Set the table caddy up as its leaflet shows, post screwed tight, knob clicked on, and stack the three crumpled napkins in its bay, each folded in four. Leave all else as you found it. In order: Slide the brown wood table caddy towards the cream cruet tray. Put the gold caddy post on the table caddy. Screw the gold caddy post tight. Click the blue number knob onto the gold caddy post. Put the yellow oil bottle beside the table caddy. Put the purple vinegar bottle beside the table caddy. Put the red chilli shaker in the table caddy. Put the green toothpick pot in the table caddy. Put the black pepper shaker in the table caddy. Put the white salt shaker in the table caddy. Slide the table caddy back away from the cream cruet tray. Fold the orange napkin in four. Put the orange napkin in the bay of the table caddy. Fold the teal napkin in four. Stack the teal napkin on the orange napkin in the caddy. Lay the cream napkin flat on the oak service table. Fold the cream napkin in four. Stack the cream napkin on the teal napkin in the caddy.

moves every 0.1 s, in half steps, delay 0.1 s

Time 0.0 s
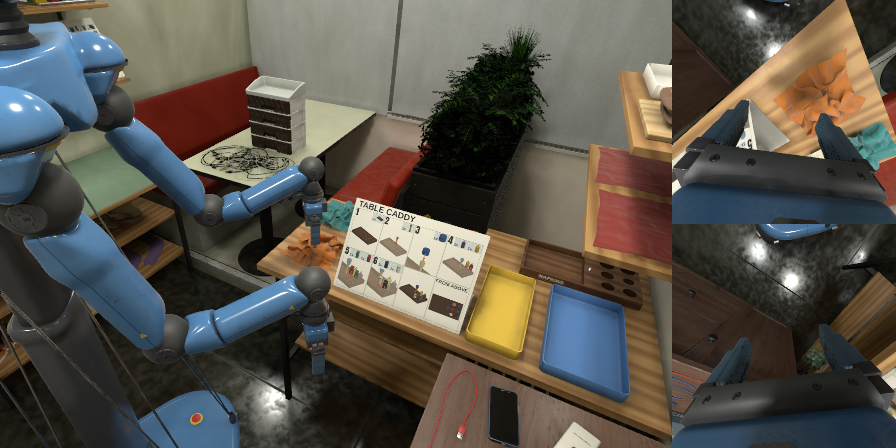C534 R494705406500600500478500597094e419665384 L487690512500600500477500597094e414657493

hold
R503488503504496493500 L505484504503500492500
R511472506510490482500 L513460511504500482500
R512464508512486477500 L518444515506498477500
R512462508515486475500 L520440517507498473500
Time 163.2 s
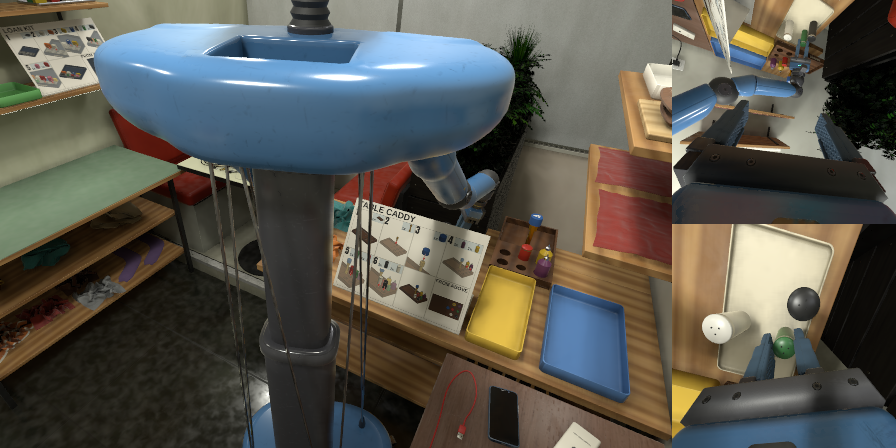C534 R622715552478597502507500600029e587636491 L534622551583553484519500598094e462645507

hold
hold
R504470495
R513444487500504500500
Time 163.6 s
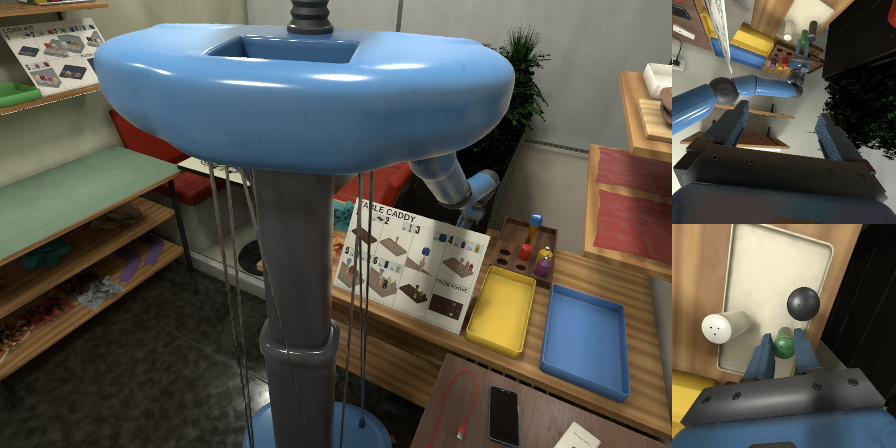C534 R622715552478597502507500600029e587636491 L534622551583553484519500598094e462645507

R531456470500510500500
R549480455499514502500
R558490448499516502500
R560490446500518500500
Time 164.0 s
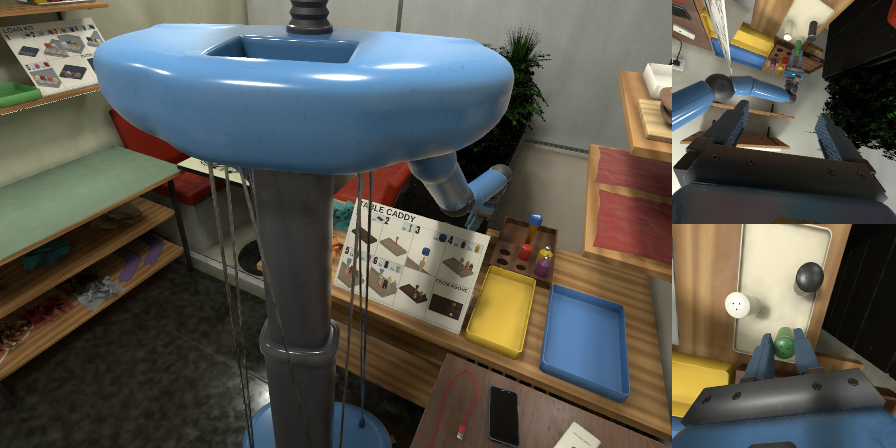C534 R630707545477597504515500599029e589639486 L534622551583553484519500598094e462645507

R558492448500518500500
R556492447500518500500
R556490447501518498500
R556492445501518498500
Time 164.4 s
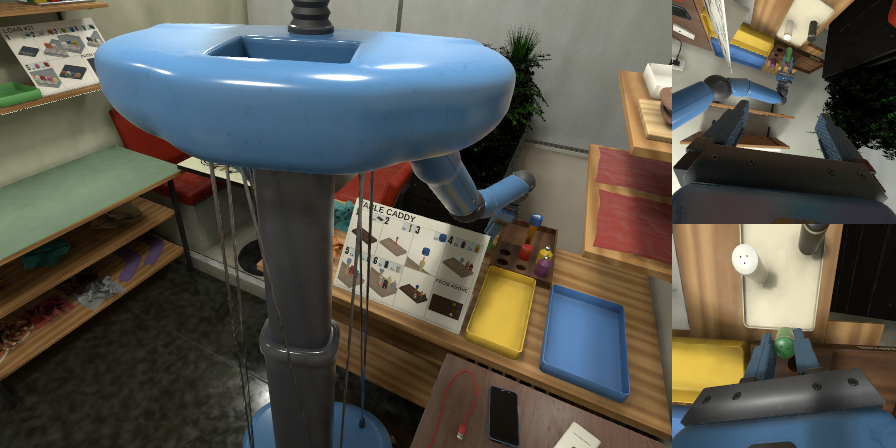C534 R643705533478597507529499596029e594639479 L534622551583553484519500598094e462645507

R556494445498518499500
R558494446498518499500
R558492446500518500500
R556496447500518500500
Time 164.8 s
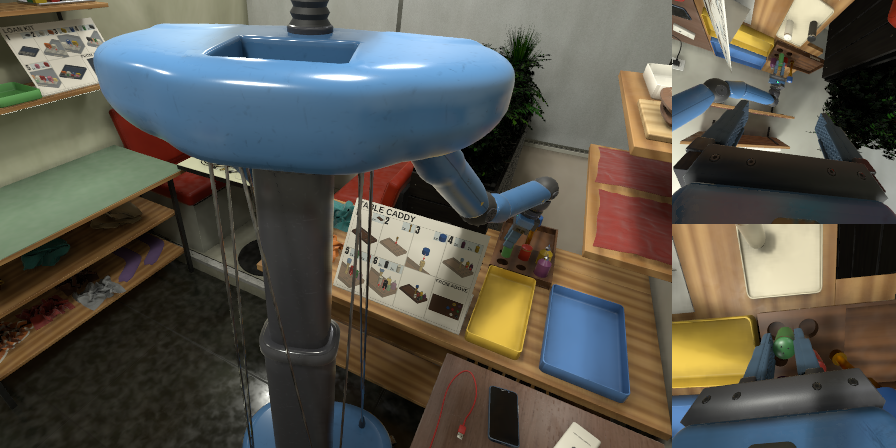C534 R656704521480597510542499591029e600638474 L534622551583553484519500598094e462645507

R547508455500516500500
R535518465500512500500
R517514480
R506504496
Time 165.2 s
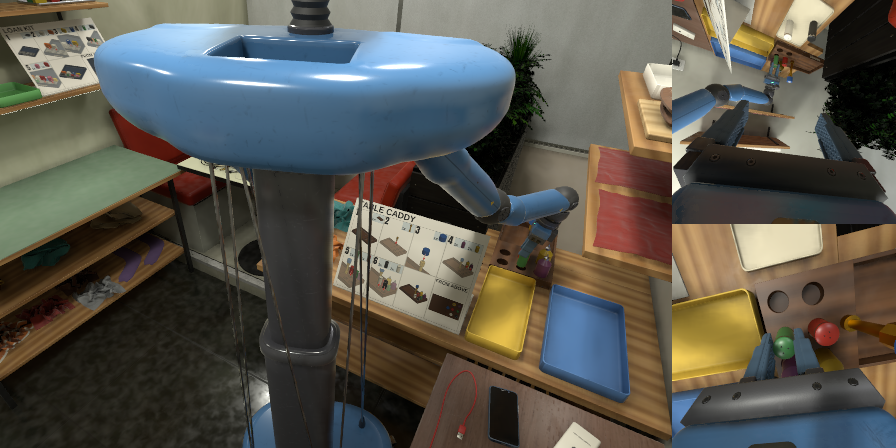C534 R666706512480597512551500586029e606634470 L534622551583553484519500598094e462645507

hold
hold
hold
hold
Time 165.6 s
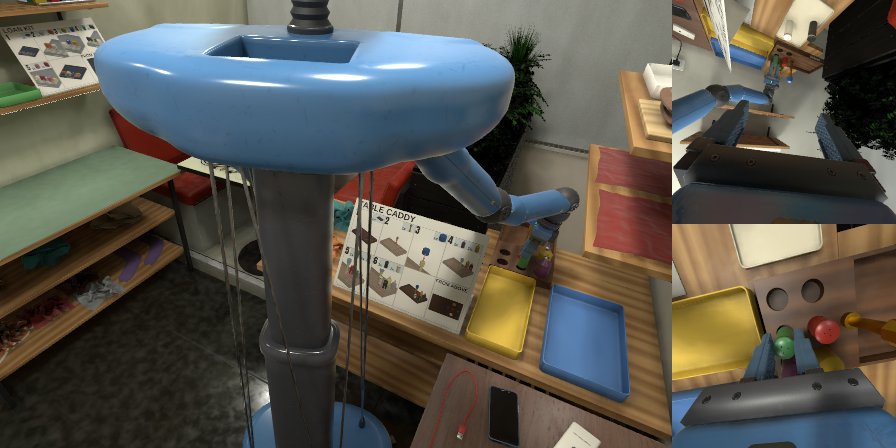C534 R666706512481597512551499586029e607634470 L534622551583553484519500598094e462645507

R498504499
R499510502
R499512502
R500512500
R500516500
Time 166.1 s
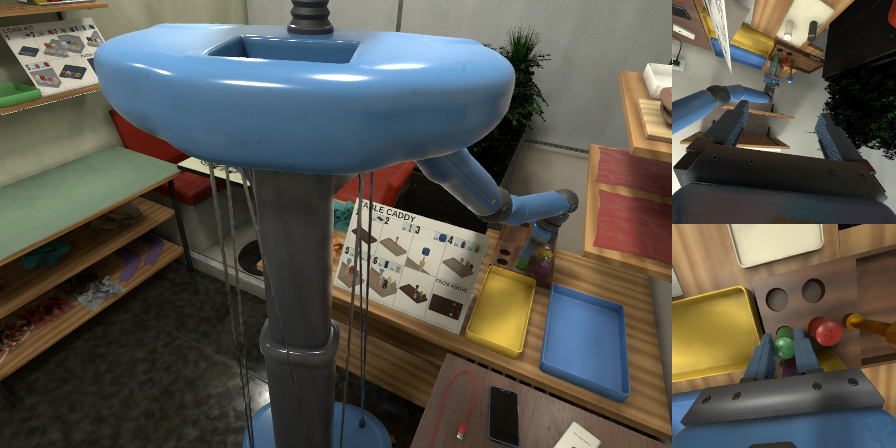C534 R666708512480597512551500586029e607633470 L534622551583553484519500598094e462645507

R500516500
R500516500
R500518500
R500516500
